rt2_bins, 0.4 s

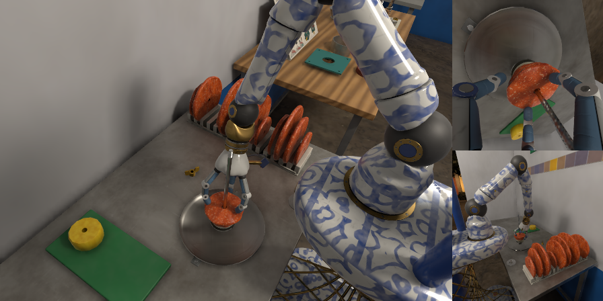R 383 136 103, -11 39 -91, -25 88 41, 81, tips 0 -48 146, 42 24 147, -41 25 147. Base. Camera 173 558 767, 33 -62 -71, -85 -53 7

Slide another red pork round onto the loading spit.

0 132 116 145 128 128 128 121 128 129 129 127 127 127 128 128 129 128 128 128
